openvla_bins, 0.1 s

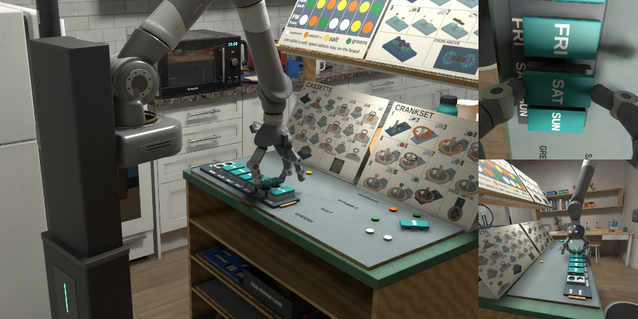R 97 57 1812, -2 95 31, 82 -16 55, 67, tips 0 -47 174, 30 94 176, 0 43 175, -30 95 176. Base. Camera 702, 0 -95 -32

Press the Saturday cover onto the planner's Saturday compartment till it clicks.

128 130 129 128 128 128 87 128 128 128 128 128 128 128 128 128 128 128 128 128 128 128
